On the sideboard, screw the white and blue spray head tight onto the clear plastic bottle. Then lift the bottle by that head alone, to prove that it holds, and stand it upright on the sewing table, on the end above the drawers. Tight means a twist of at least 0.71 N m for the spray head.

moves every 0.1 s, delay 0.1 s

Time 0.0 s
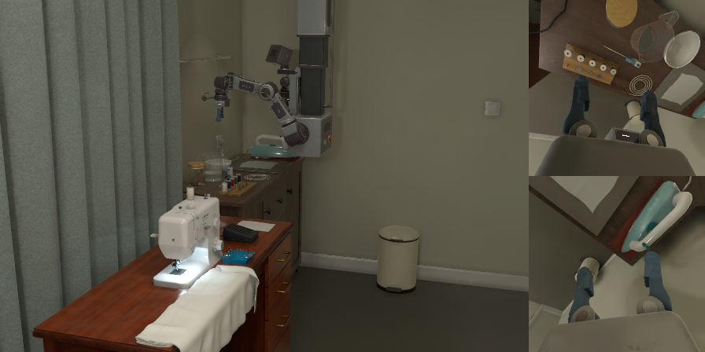C513 R526627999491600501441494580072e546574999 L439616999493599509514492599072e501579999

hold
B500505498
B499517492
B499534484
B498547477
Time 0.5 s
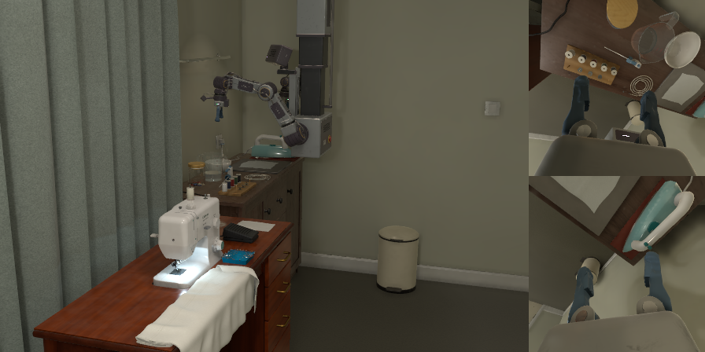C513 R526627999491600502442494581072e546574999 L437616999493599509515492598072e500579999

B498554475
B498552475
B499544479
B499530485
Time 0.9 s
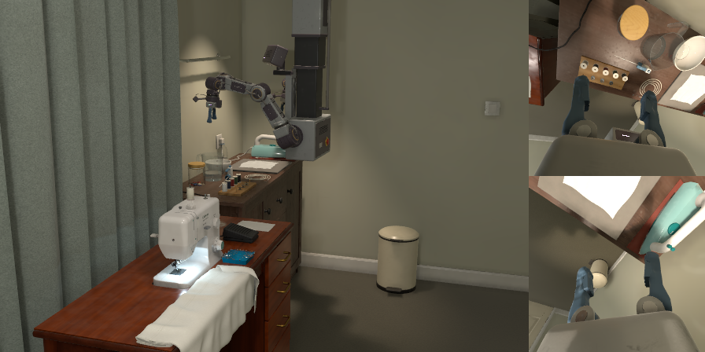C513 R528627999491600502448494585072e545574999 L428616999494599509522493597072e491579999

B500514494
hold
hold
hold
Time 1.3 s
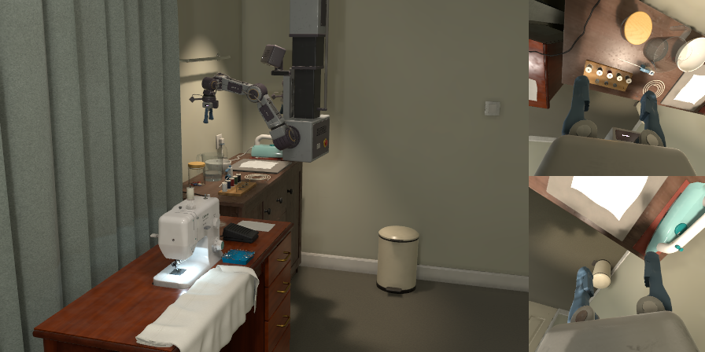C513 R528627999491600502449493586072e543574999 L426616999494599509524492597072e487579999

hold
hold
R495504494498498501500 L496504502503504503500
R488508485496496501494e503498494 L492510504507508507500e497499461
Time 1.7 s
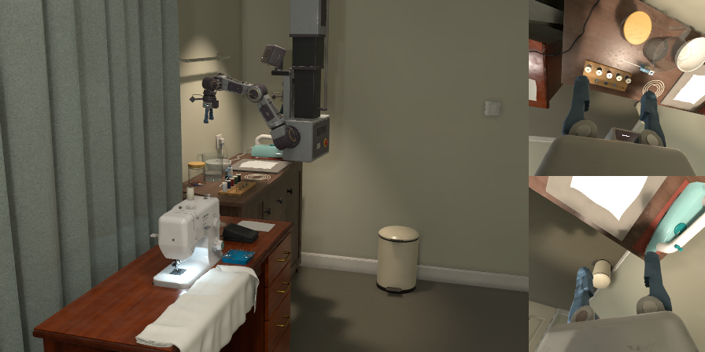C513 R528627999491600502449494586072e543574999 L426616999494599509524492597072e487579999

R476515472493493502500 L485518508512516515500e494504428
R467521461490491503490 L479521514516521523500e492516408
R460526452487489505500 L473522519520526531500e490531404
R457528448486487506495e496500494 L471522522522527536500
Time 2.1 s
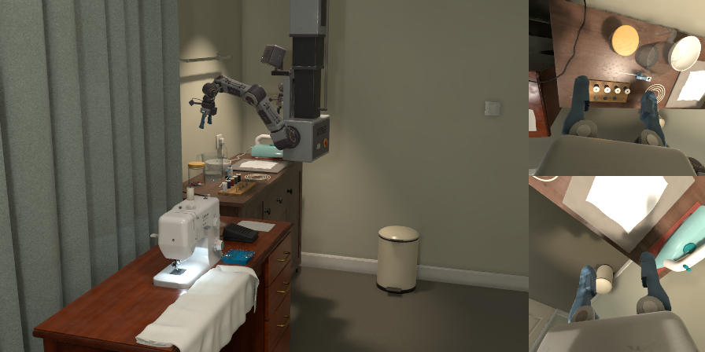C513 R520632999489599493442499582062e543574999 L420623999481595525544486589072e484580993

R455529446485487506500 L472523521521526537500
R455529445485487507494 L475522520519523536500
R455529445485487508500e491504505 L480517515514517530500
R455529445485487509497e489506508 L486512510510511522500
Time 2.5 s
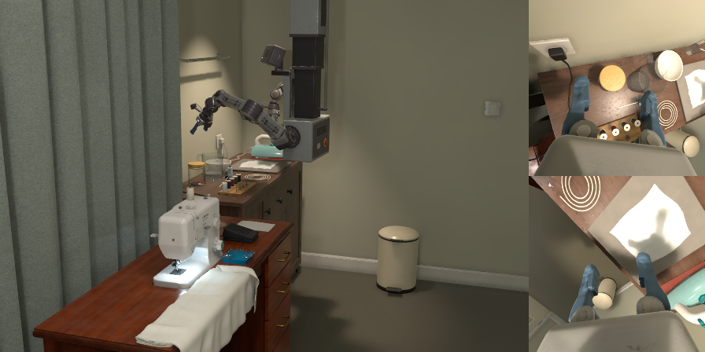C513 R504643999485595474430508571052e540574999 L411631999457573554573493568072e481595967

R455529445485487509500 L493507505506506513500
R454529446485488509500
R454529446486488510500
R454528446486489511500
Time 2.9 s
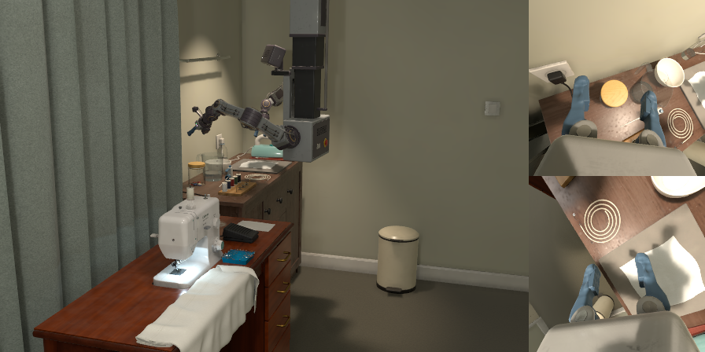C513 R489653999482588456419512558050e535577999 L408633999451562561578500562072e480603961

R455528445486489512500
R455528445485490512500e472525516
R454528446485490513500
R454528447486491513500
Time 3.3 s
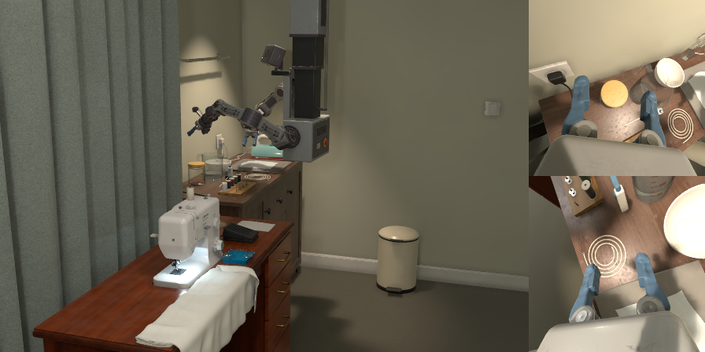C513 R473663999479577439411510544050e525585999 L408633999451562562578500562072e480603960

R456528449487492513500
R459529451488493512500
R467532457490495510500
R475535463493496507500
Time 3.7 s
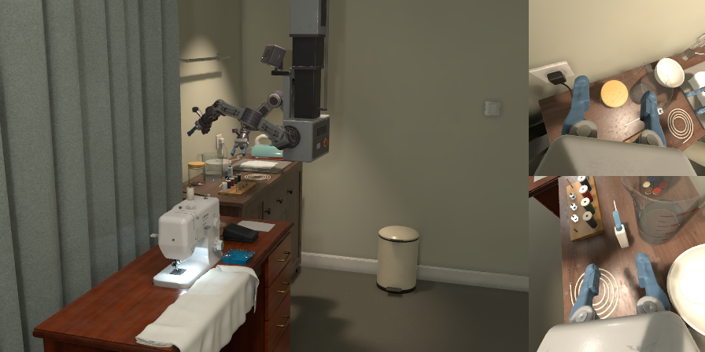C513 R458673999477564427406504533050e513598999 L408633999451562562578500562072e480603960

R484535471
R489532479498500503500
R494524486
R497515493500501501500
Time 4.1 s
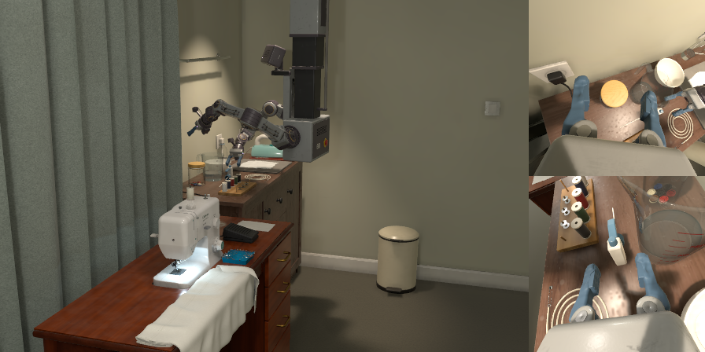C513 R453685999476559423405501530050e506610999 L408633999451562562578500562072e480603960

R498507497
hold
hold
hold
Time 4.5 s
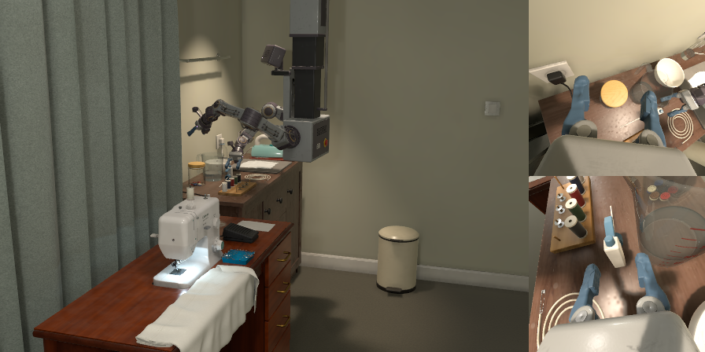C513 R452687999475559423405500531050e505613999 L408633999451562562578500562072e480603960

R500506494
R499513488
R498522480
R496526477e493520493
R495525478e495519497
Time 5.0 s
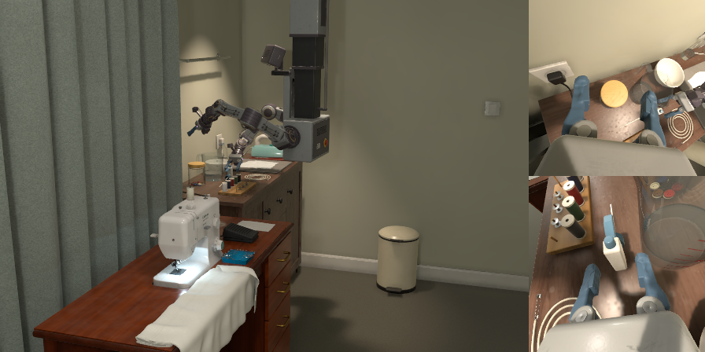C513 R452691999475559423405500531050e504616999 L408633999451562562578500562072e480603960

R495519483500501500500e497515501
R497511490e499508502
hold
hold
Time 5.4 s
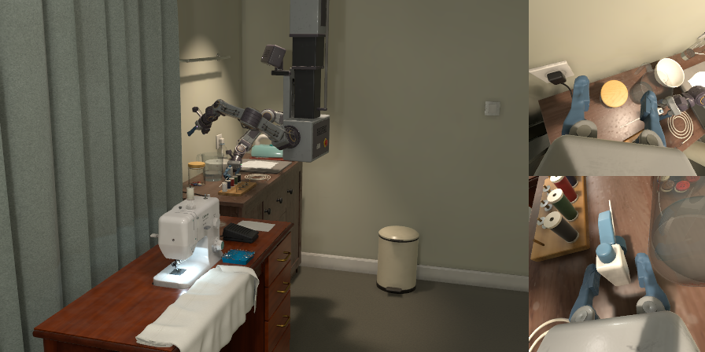C513 R450698999475559423405500531050e502622999 L408633999451562562578500562072e480603960

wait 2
R499500500500500500460
R500500500500500500460
R500500500500500500460
R500500500
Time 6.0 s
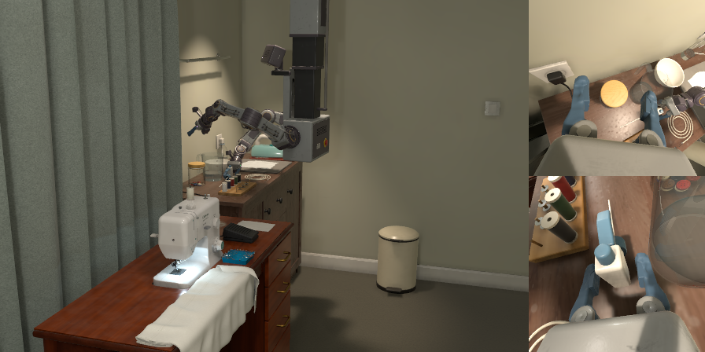C513 R450699999475559423405500531049e502622999 L408633999451562562578500562072e480603960

R500500500500500500460
R500500500500500500464
hold
R500500500
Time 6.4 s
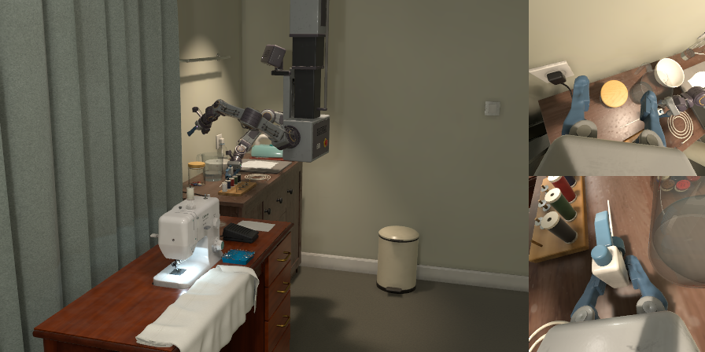C513 R450699999475559423405500531022e502622999 L408633999451562562578500562072e480603960

hold
hold
hold
hold
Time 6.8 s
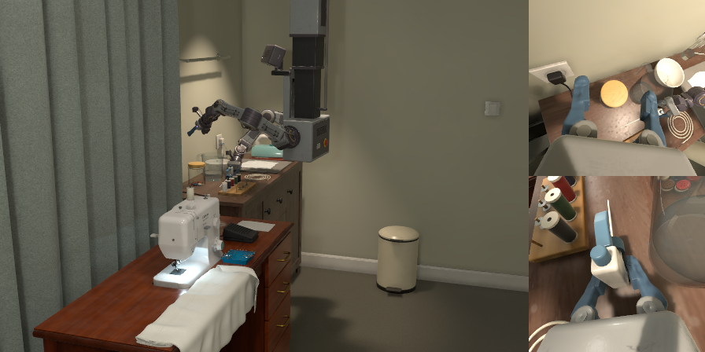C513 R450699999475559423405500531021e502622999 L408633999451562562578500562072e480603960

R501493502
R501483504
R502468508500500501500
R504457511501498502500
R507451518503495507500
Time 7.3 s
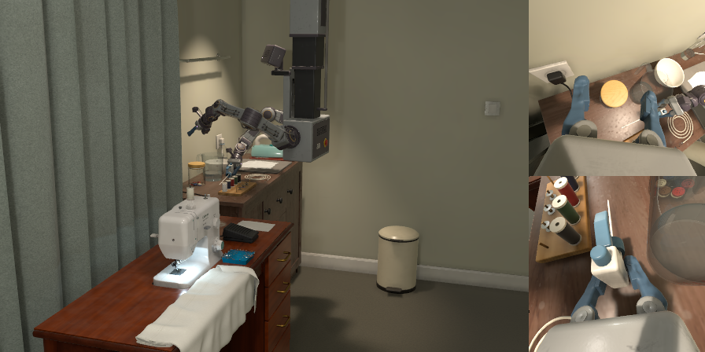C513 R450694999474559423405500532021e503618999 L408633999451562562578500562072e480603960

R511451526507491514500 L500500502
R515455535512485523500 L502502508501500501500
R518460541516480531500e524459497 L505503518
R520463546519476535500e525464496 L510506533502499502500
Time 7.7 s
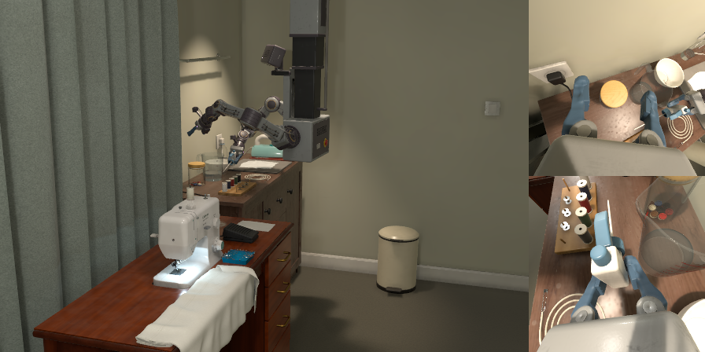C513 R454677999472561426404484523021e510602999 L408633999451562562578500562072e480603960

R521465548521475537500 L513507547503498503500
R521465549522474536500 L517510557504498503500
R521465549523473536500 L519510563504498504500
R521465549524473535500 L520511565504498504500
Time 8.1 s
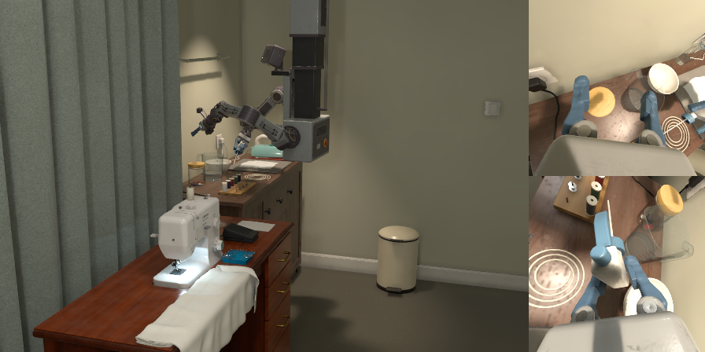C513 R461665999465564432419443488021e519590999 L412636999448558563577500563072e477601966

R521465549525473534500e530478507 L520511566505498504500
R522465549526472533500e530480509 L520511566505498504500
R522465550526472532500e530482510 L520510565505499504500
R522465550527471531500e532484512 L518509561504499504500
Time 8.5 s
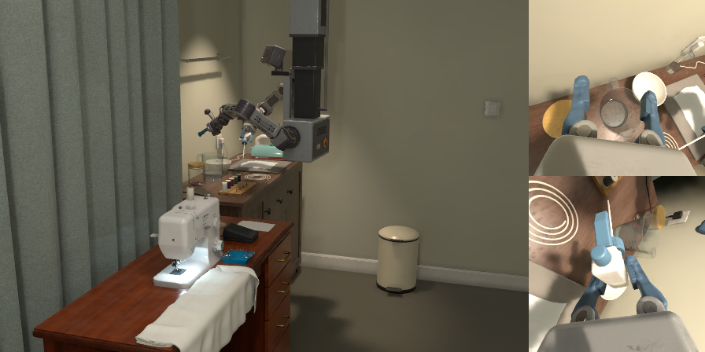C513 R468652999458568439457426448021e529582999 L419640999444553564576501565072e471595982

R521466550528472530500e531487512 L516508554504499503500
R521466549529471529500e531489513 L512506539503499502500
R521465549530471528500e531492514 L508504525
R521465549531471527500e529494514 L504501512
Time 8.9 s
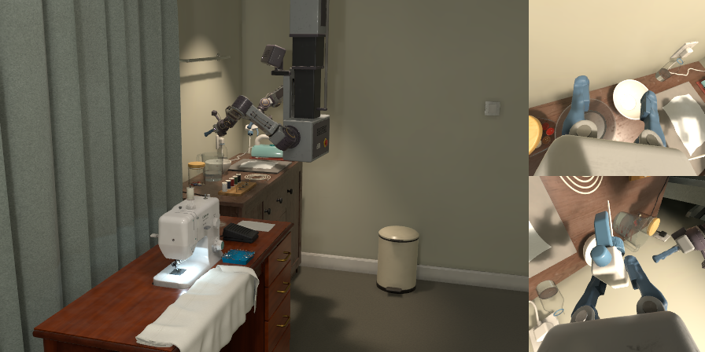C513 R476640999452570447505442419021e540577999 L425643999442548565575500566072e469594999

R521466549531471526500e530497516
R519470544528474523500e526499516
R516475537524478519500
R510483525517486513500
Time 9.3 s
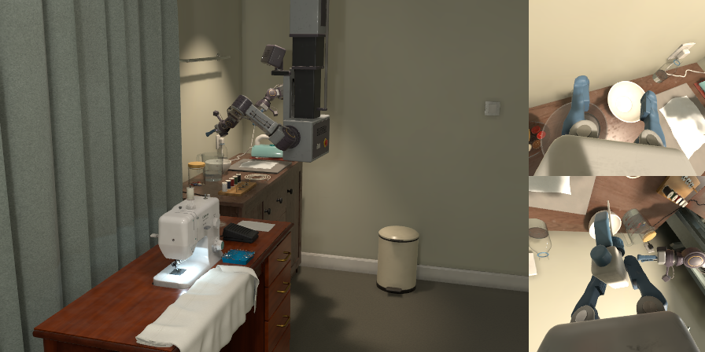C513 R483628999447572455546481414021e550576999 L426643999441547566575500566072e469594999

R506490515510492507500
hold
Re504500503
hold
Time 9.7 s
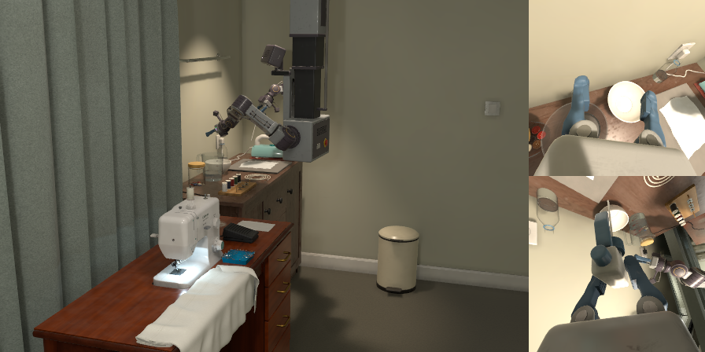C513 R486624999444572459559500419021e553576999 L426643999441547566575500566072e469594999

hold
hold
B500499499
B501491494
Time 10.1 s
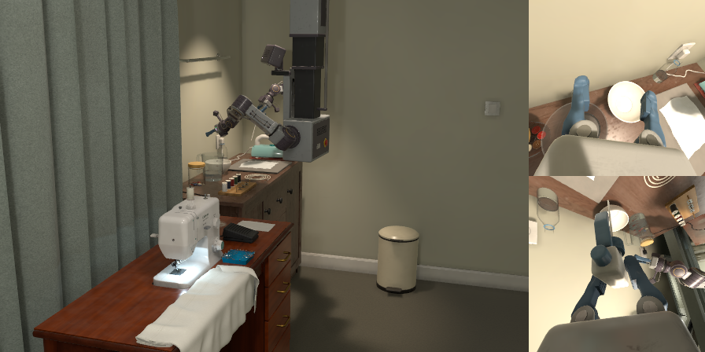C513 R486624999444572459559500419021e554576999 L426643999441547566575500567072e469594999

B502478484
B504462472
R501499503 B506450462
B508443457
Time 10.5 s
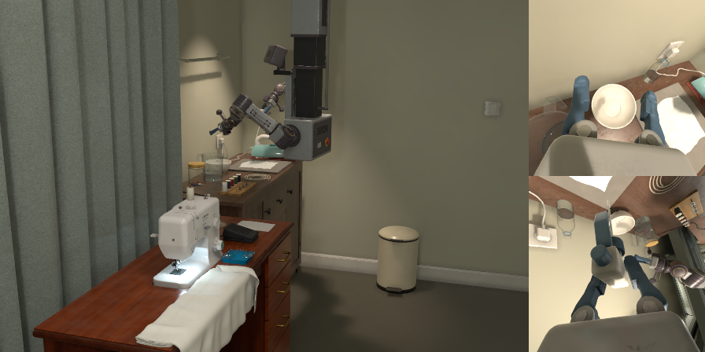C513 R495624999442572463554500416021e560576999 L432643999445547569578500562072e469594999

B509442456
B510446459
B508455466
B506468476
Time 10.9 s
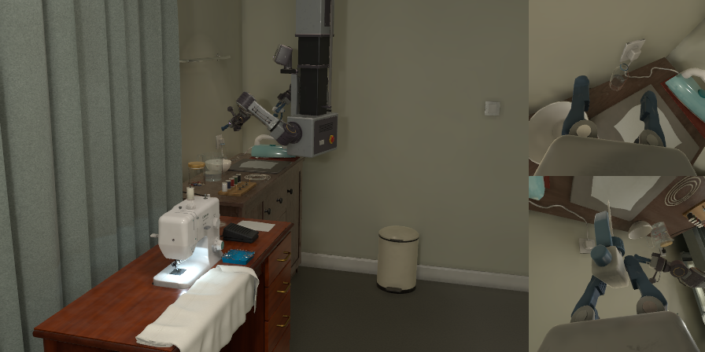C513 R516624999438572470543500410021e578576999 L447643999454547575585500552072e473594999

B503484488
hold
hold
hold
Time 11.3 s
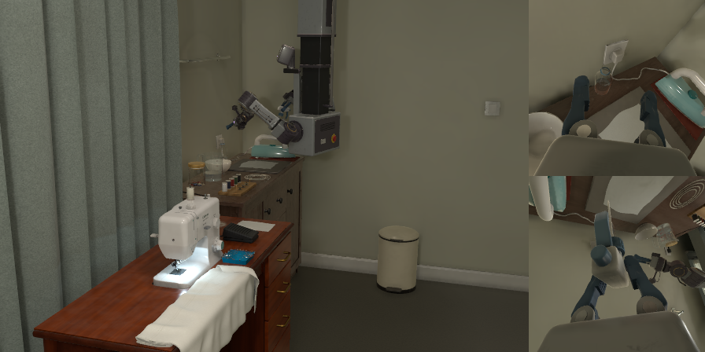C513 R522624999437572472540500409021e585576999 L452643999456547576587500550072e475594999

hold
hold
hold
L499508502503499502500
L497517504506497504500
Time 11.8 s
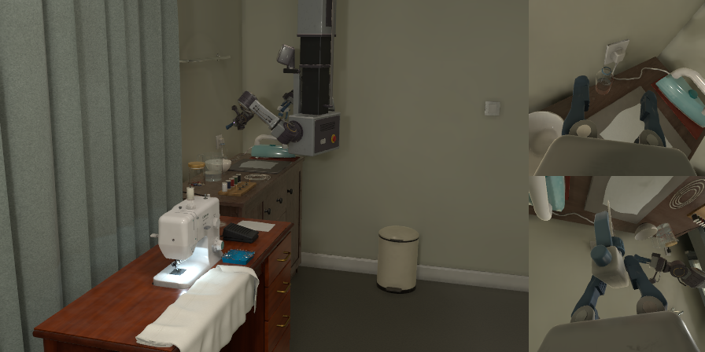C513 R522624999437572472540500409021e585576999 L451643999456547577587500549072e474594999

L495533507511494508500
L493545510516492511500
L491556512519490514500
L490560512520490514500
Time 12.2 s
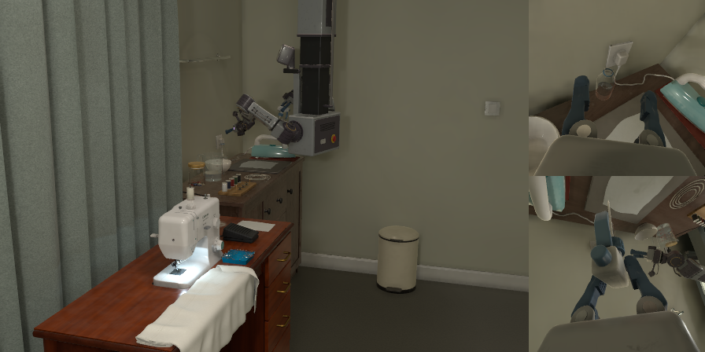C513 R522624999437572472540500409021e585576999 L450652999449535578584501554072e471600999

L489558512517491512500e504547553
L488552512513493509500
L489541513508496506500
L491530511
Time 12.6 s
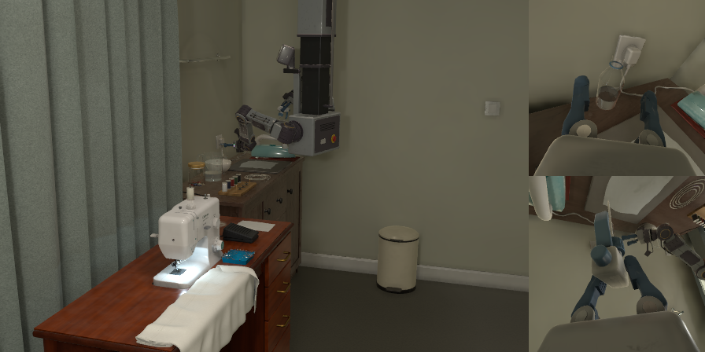C513 R522624999437572472540500408021e585576999 L446672999437511577577500563072e471616999

L495518507
L497509504
L499504502
hold
